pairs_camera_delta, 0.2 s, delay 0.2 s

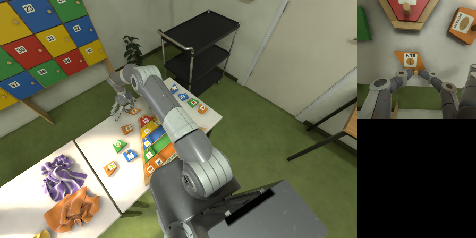R -366 -81 1116, 0 53 85, -71 59 -37, 16, tips 0 -21 176, 30 124 157, 0 18 178, -30 125 157. Base. Camera 945, 0 -53 -85

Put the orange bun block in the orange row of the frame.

position x=+0 y=+1 z=+2 rotation rx=+0.1 ry=-0.1 rz=+0.1 grip=-16 thumb thumb_x=+0 thumb_y=+6 thumb_z=-1 index index_x=+0 index_y=-1 index_z=+1 middle middle_x=+0 middle_y=-10 middle_z=-3 ring ring_x=+0 ring_y=-1 ring_z=+1 | base forward=+0 left=+0 turn_left=+0.0
